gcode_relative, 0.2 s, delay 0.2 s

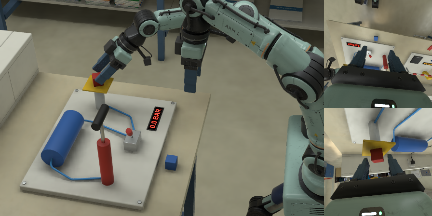R 634 -32 153, 63 30 -72, -43 90 0, 54. L 302 177 332, 2 0 -100, 0 100 0, 61. Camera 123 1263 1144, 18 -75 -64, -98 -22 -1

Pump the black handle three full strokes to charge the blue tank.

T1 G91 G1 X-29.2 Y-15.4 Z17.7 A0.0 B0.0 C0.0 S93.9
T2 G91 G1 X38.6 Y19.5 Z-1.7 A0.0 B-5.8 C0.0 S0.1
